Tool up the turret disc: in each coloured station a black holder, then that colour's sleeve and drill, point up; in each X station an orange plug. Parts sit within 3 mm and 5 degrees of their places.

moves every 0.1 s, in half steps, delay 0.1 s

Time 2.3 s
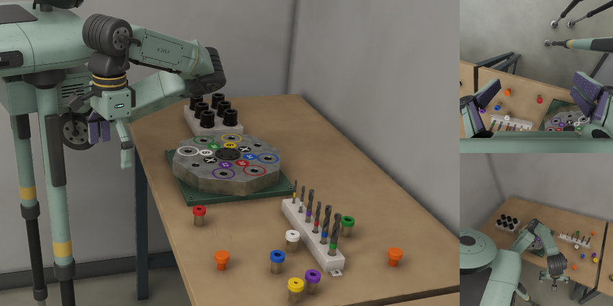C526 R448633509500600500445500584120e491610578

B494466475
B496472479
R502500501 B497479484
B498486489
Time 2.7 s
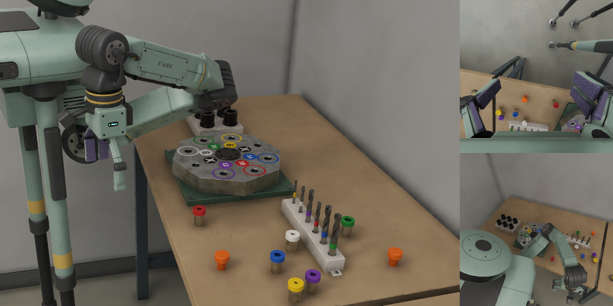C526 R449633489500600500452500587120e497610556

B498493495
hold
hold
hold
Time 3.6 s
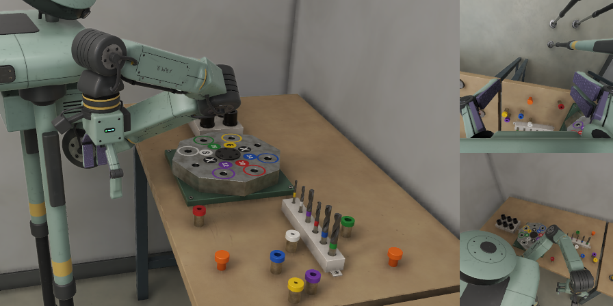C526 R449633484500600500453500588120e499610551

R529514589500482500460
R531516599500478500460
R532518604500476500460
R533518610502476501460e508520626
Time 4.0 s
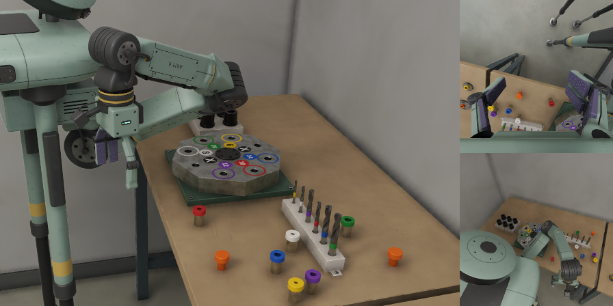C526 R455636503500600499442501581098e504615572

R533518610502478501464e491512633
R531518609503478500500e475508644
R530520610503476500500e462510648
R528520609503476500500e444510652
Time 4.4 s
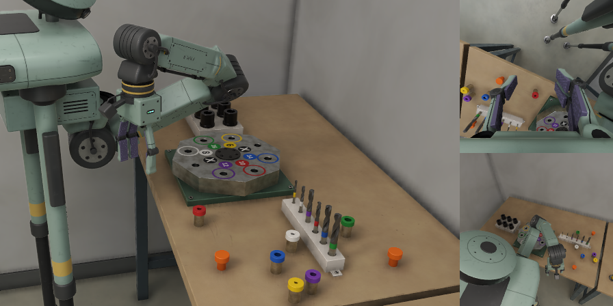C526 R461640525500600499429501571062e500618601

R530518608502478501500e428514649
R530520610502476501500e404514651
R529520612502476501500e379512647
R526520612503476500500e360510634
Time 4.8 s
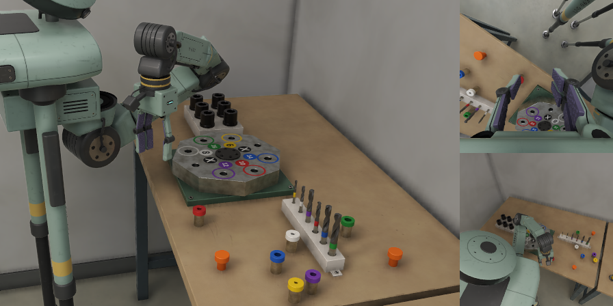C526 R467644547500600499418501558058e481621632

R526520612503476500500e350512616
R526520612503478500500e343512595
R526520612503478500500e338512576
R524520608501478498500e339506551
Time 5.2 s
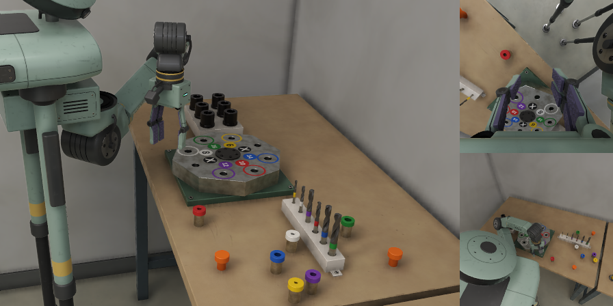C526 R472649570500600499410500544058e449625652

R526520610500476500500e341500533
R524520611500476500500e349492513
R523520613503476500500e360482496
R522520611503478500500e385482488
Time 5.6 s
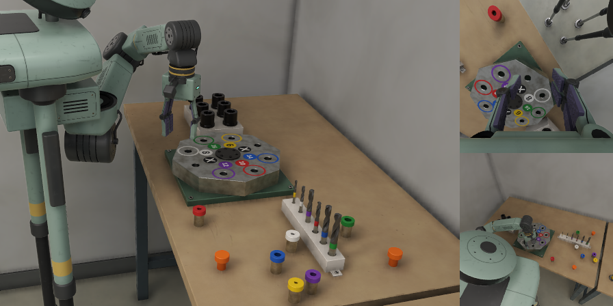C526 R477652590499600499405500530058e425625657

R523518610501478498500e407484482
R523518613501476498500e432496487
R522520611503476500500e458510495
R523520613503476500500e464504494
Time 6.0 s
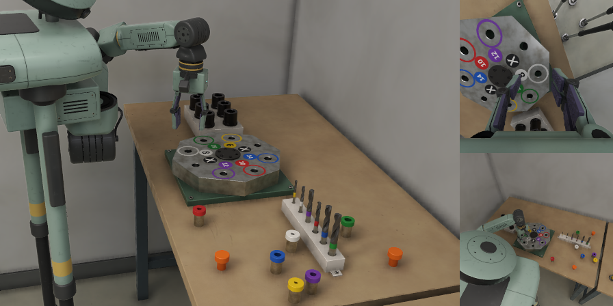C526 R481657616500600499401500512058e403624654

R522520611503478500500e469488488
R520518613503476500500e478494493
R520518613503476500500e493508502
R520520613501476498500e503512505
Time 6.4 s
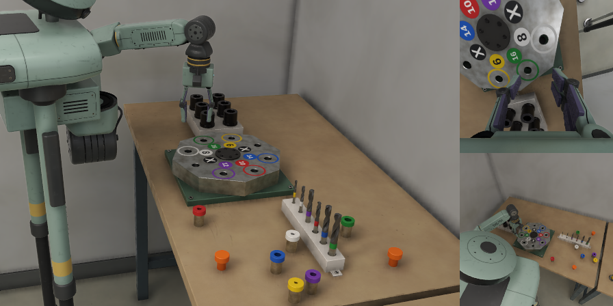C526 R485660636499600499400499498058e399623653

R520518613503478500500e509512507
R518516609503478500500
R517516600503480500500
R515516588503482500500
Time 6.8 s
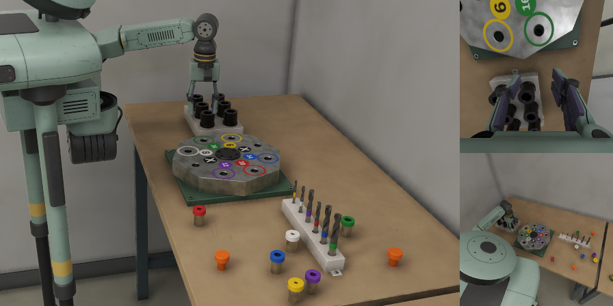C526 R488664661499600499402499480058e402626655

R513512564503486500500
R509510537503492500500
R506506518
hold
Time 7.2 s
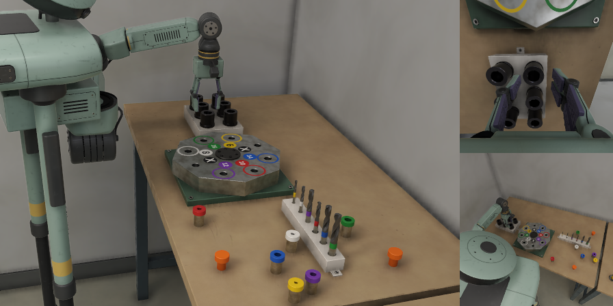C526 R490667672499600499404499472058e404627656

R502500501501500498500
hold
R501502498
R505518497
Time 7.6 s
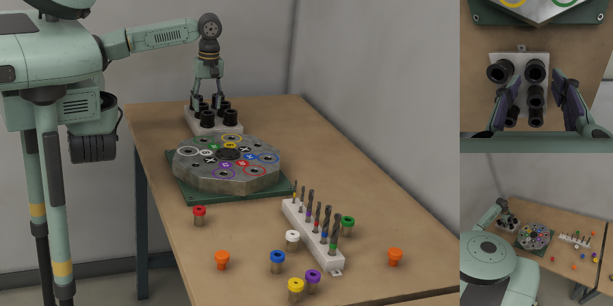C526 R490667673500600500404500472058e404627656

R507538495
R505546497
R501540498500500500460
R500526500500500500460
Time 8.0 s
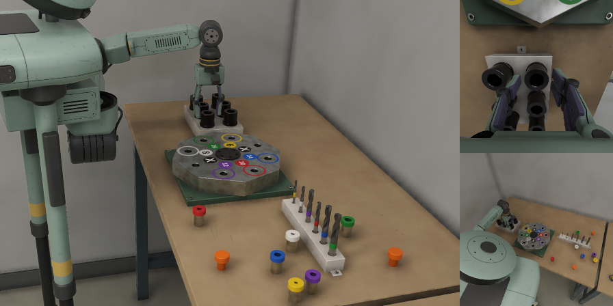C526 R491673673500600500404500472058e404630657

R500514500500500500460
R500506500500500500460
R500502500500500500460
R500502500500500500490
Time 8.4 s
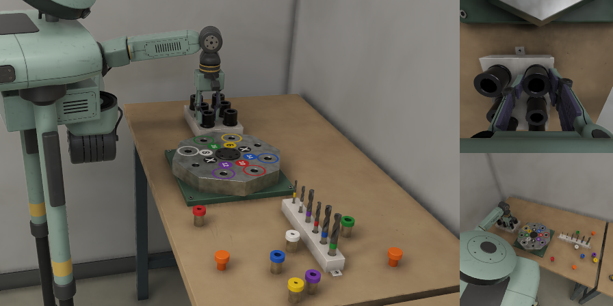C526 R491677673500600500404500471043e404632657

R500502500500500500490
R500502500500500500490
hold
hold
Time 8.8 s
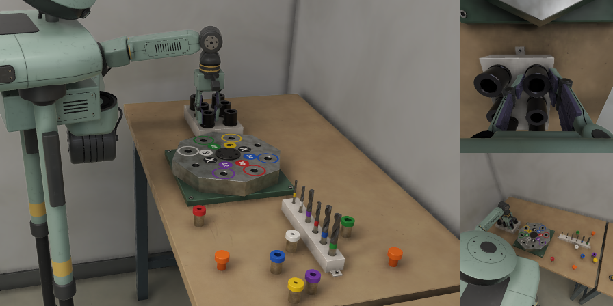C526 R491677673500600500404500472043e404632657

R500474500
R500444500
R501424498
R499422494
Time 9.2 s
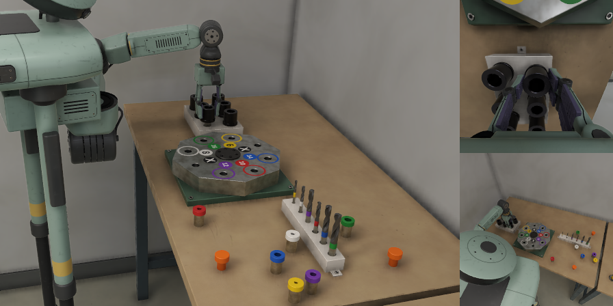C526 R491668673500600500404500471043e405628656

R503436480
R507448459
R512462430
R514472409
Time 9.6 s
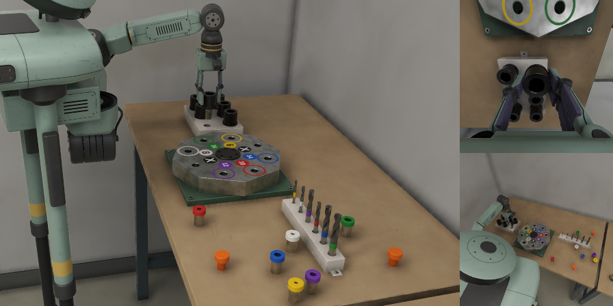C526 R492658667500600500404500471043e406623655

R516482393
R517486386
R516492383e520472491
R516494383e524470489
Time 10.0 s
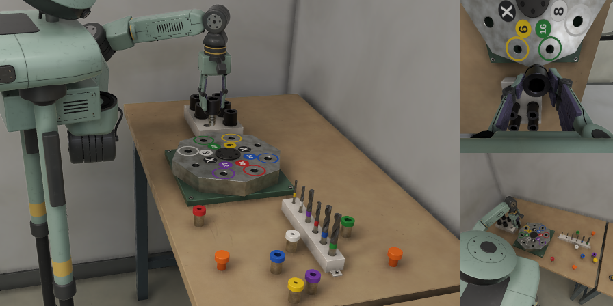C526 R496655642500600501404500472043e409617653

R518498384e531470489
R519500382e546488500
R519504382e558502508
R518506384e572512509
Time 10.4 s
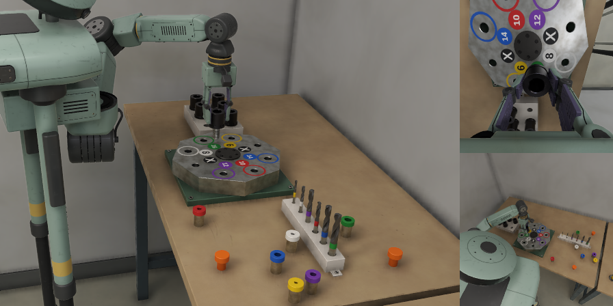C526 R500656618500600501404500472043e418613652

R518508384e580510505
R518508387e579496494
R516510393e583502492
R512512407e577506490
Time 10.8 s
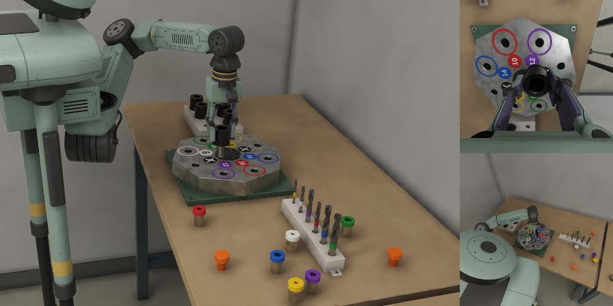C526 R503658597500600501404500472043e431614652

R509512433e557506492
R507510459e541512497
R505504481498498499500e524514501
R502500494e509510502
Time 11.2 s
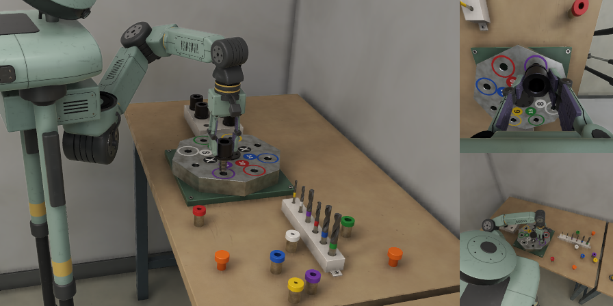C526 R504660585500600500404500471043e443615650

hold
hold
hold
hold
R502502501
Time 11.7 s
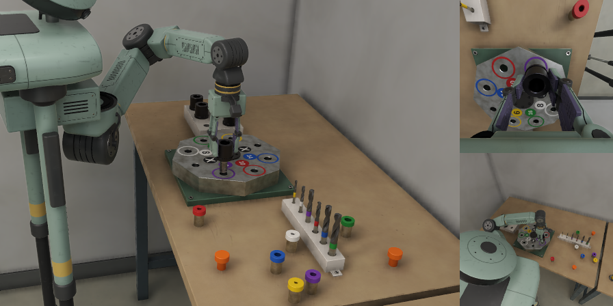C526 R505660585500600500404500471043e445616650

R502506501
R502510501
R500514500
R498524499
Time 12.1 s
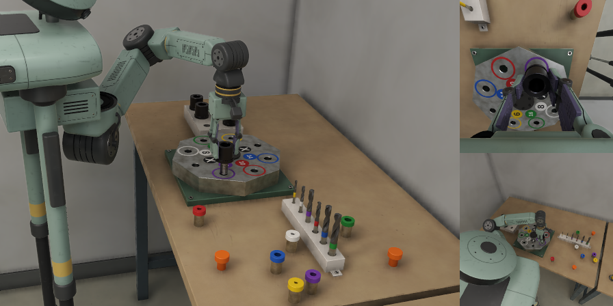C526 R505663585500600500404500471043e445617651

R500534500
R500540500
R500538500
R500524500
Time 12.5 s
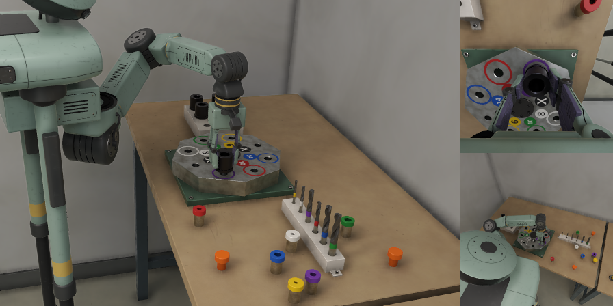C526 R505670585500600500404500471043e445620652

hold
hold
R500500500500500500510
R500500500500500500509
hold
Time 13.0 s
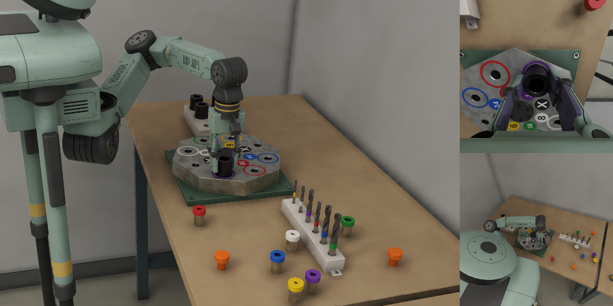C526 R505672585500600500404500471043e445621652

hold
hold
hold
R500482500500500500505
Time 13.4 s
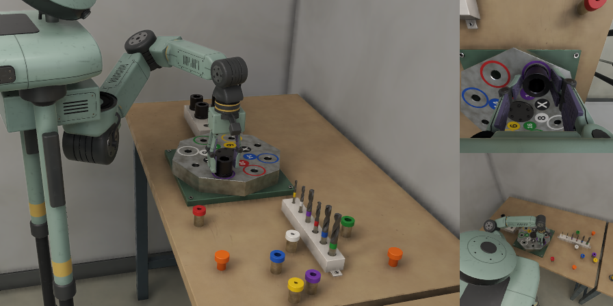C526 R505672585500600500404500471052e445621652

R500446500
R499418517500500500505
R501408547
R504424579
